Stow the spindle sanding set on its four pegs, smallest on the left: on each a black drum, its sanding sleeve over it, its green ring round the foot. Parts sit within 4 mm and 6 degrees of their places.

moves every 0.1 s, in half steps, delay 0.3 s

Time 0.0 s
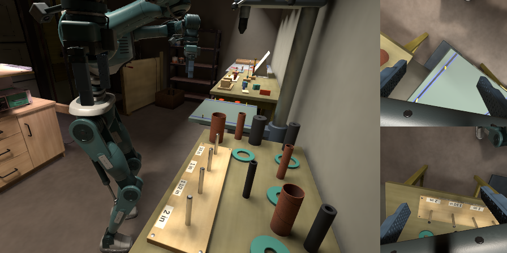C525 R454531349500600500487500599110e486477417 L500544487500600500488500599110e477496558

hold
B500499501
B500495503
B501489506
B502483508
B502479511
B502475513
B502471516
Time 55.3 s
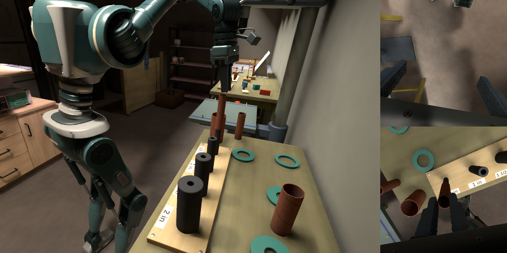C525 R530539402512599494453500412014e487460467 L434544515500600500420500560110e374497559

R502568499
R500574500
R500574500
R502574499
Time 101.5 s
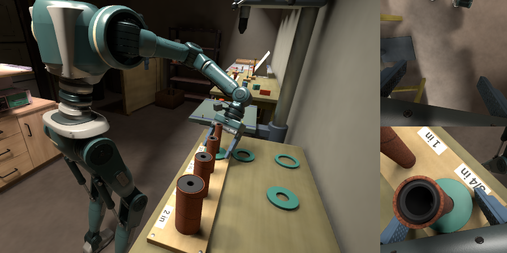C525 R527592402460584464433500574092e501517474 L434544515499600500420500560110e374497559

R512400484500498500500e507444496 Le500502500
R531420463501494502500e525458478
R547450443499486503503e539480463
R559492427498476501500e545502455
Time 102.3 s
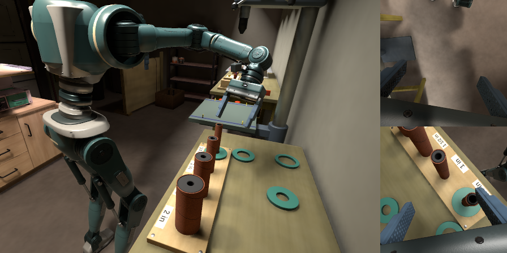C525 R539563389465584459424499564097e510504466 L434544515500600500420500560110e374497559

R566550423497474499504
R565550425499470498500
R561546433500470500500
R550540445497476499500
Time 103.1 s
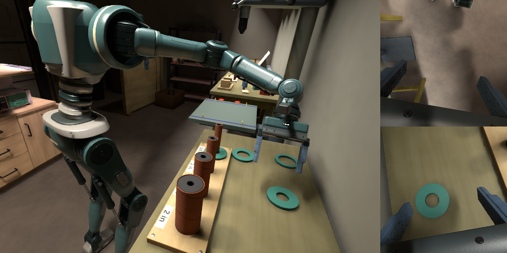C525 R565581359482583447405499532101e524517438 L434544515500600500420500560110e374498559

R503504497
hold
R500500500
R501508497
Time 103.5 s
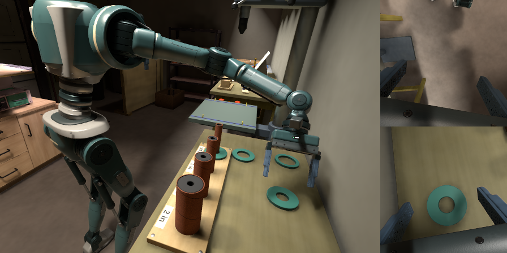C525 R569586354483583447405500531101e525520433 L434544515500600500420500560110e374498559

R501524496
R500542494500500500494
R501556497
R501556497500500500496
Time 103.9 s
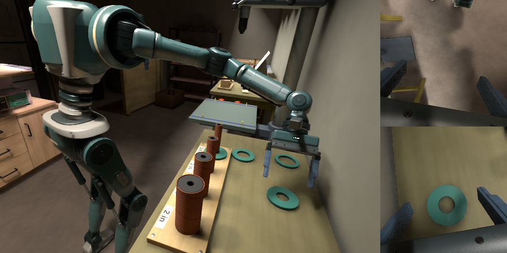C525 R569587354483583447405500531101e525522432 L434544515500600500420500560110e374498559

R500546500
R500530500
R501516502
hold
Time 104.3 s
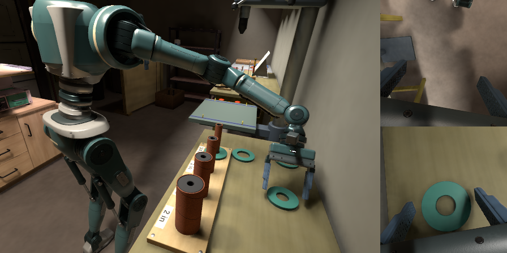C525 R569598353483583447405500531092e524529427 L434544515500600500420500560110e374498559

R500510500502500499485
hold
hold
hold
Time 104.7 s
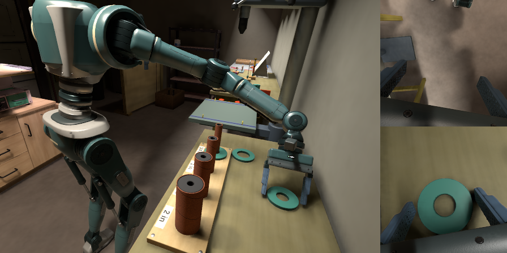C525 R569600353483583446405500531090e523529427 L434544515500600500420500560110e374497559

R500508500
R500488500502500499495
R500462500
R490428503
R478404511
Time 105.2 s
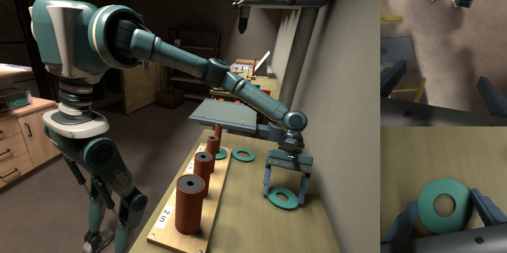C525 R569600353483583447405500531081e524529427 L434544515500600500420500560110e374498559

R467410514498508501500
R459430517498520501500e495454539
R457450517501530502500
R456464520501536502500
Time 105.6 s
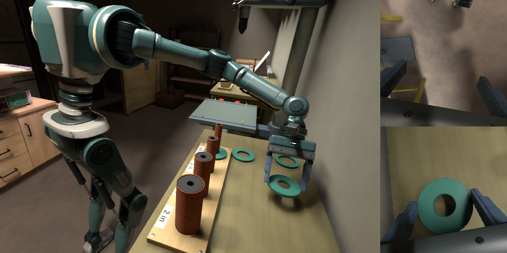C525 R566584355483583447405500531081e524518437 L434544515499600500420500560110e374497559

R450470522498538501500
R443472526498538501500
R436470530500540500500
R434470531500540500500
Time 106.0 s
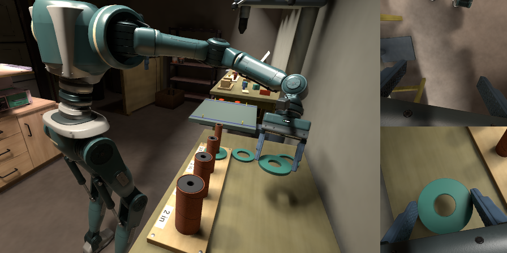C525 R557574359471583452415500552081e523512441 L434544515499600500420500560110e374497559

R434472531501538502500
R435472533501538502500
R441474531500540500500
R448478527500540500500
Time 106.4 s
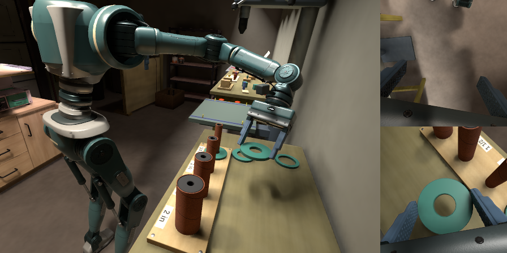C525 R543568365459583462433500574081e521509447 L434544515499600500420500560110e374497559

R457484522501538502500
R462488520501538502500
R460492521500532500500e497486505
R455494522500524500500
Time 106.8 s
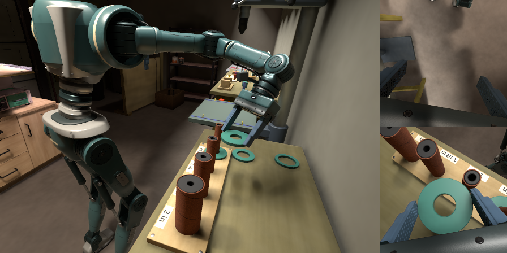C525 R530562372450583476458500591081e520506449 L434544515499600500420500560110e374497559

R458508521500514500500
R467524516
R480522510
R492510502
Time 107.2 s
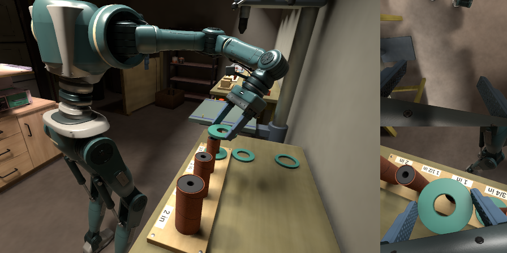C525 R521561376445583488478500598081e519505451 L434544515500600500420500560110e374497559

hold
R500500500
hold
R502504499501500502500
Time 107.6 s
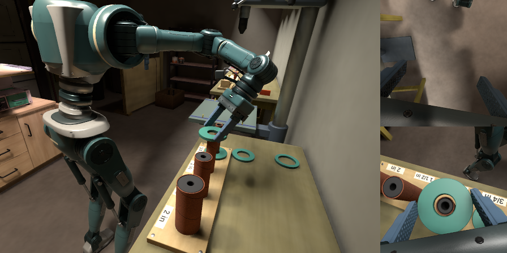C525 R518564378445583488479500598081e519506453 L434544515500600500420500560110e374497559

R503508497501500504500
R501510497
R500512500
R500514500
R500518500
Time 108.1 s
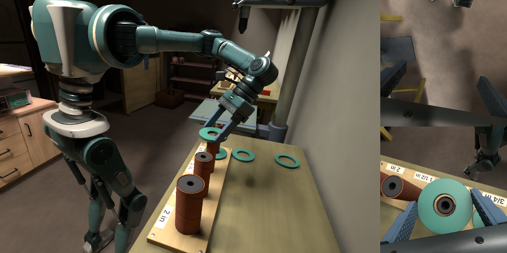C525 R518566378444582489479499598081e519507452 L434544515500600500420500560110e374497559

R500528500
R500542500
R502560499
R500576500
